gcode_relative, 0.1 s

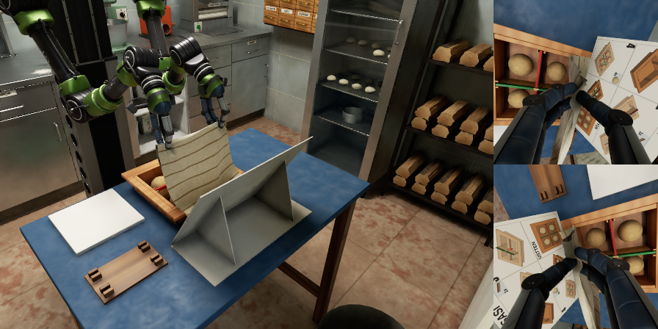R 660 -113 253, 24 -4 -97, -95 17 -25, 0, tips 0 -6 147, 12 7 148, -12 6 148. L 659 81 253, 25 4 -97, 95 17 25, 0, tips 0 8 147, 12 -7 148, -12 -7 148. Base. Camera 1402 -563 731, -58 61 -54, 71 70 3

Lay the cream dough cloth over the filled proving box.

T1 G91 G1 X-15.0 Y-0.4 Z-15.3 A0.2 B1.0 C0.0 S0.0
T2 G91 G1 X-15.2 Y0.3 Z-15.5 A-0.1 B0.9 C0.1 S0.0
